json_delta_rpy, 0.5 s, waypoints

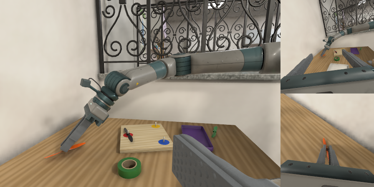R 885 -50 27, 60 32 -73, 47 -88 0, 12. L 653 323 226, 29 -95 -7, -96 -29 -5, 128. Camera 606 381 277, 9 -98 -18, -100 -9 -1

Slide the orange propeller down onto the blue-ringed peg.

{"right": {"position": {"x": -73.6, "y": 0.7, "z": 65.9}, "rotation": {"roll": 0.1, "pitch": 0.4, "yaw": -10.7}, "grip": 0.00}, "left": {"position": {"x": -0.5, "y": 0.1, "z": 0.4}, "rotation": {"roll": 0.1, "pitch": -0.1, "yaw": 0.0}}}
